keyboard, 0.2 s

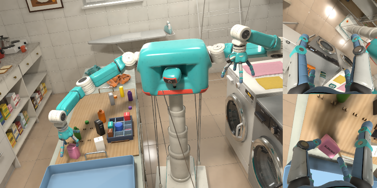R -512 886 1130, 5 99 15, 94 0 -35, 63, tips 0 -38 123, 92 0 112, 0 38 123, -93 0 112. L 418 574 1160, 0 100 0, -99 0 11, 126, tips 0 73 123, 73 0 123, 0 -73 123, -73 0 123. Base. Camera 996, -6 47 88, 99 12 0

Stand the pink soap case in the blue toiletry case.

R> d1 f15 x10 thumb 0 2 0 middle 0 -1 0
